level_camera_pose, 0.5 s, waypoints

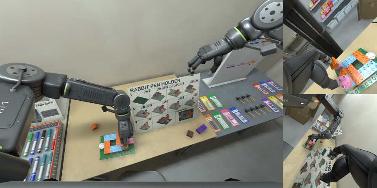R 218 278 320, 0 100 0, -100 0 6, 51, tips 13 8 105, 20 71 105, 6 71 105, -8 34 55, -18 33 50. L -85 563 188, -2 100 7, -17 -8 98, 51, tips 12 -7 105, 20 -71 106, 5 -71 105, -8 -34 56, -18 -33 49. Base. Head 0 52. Camera 699, 0 79 62, 100 0 0
R554569330500600500400500506051t500500500i500500500m500500500r500500500l500500500 L479641297498600507483492598051t500500500i500500500m500500500r500500500l500500500 B500500500 E500500

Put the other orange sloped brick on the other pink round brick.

R554569330500600500400500507052i501502500l501500499 L477635297498600509476491597052i500499499l500500499 E501501
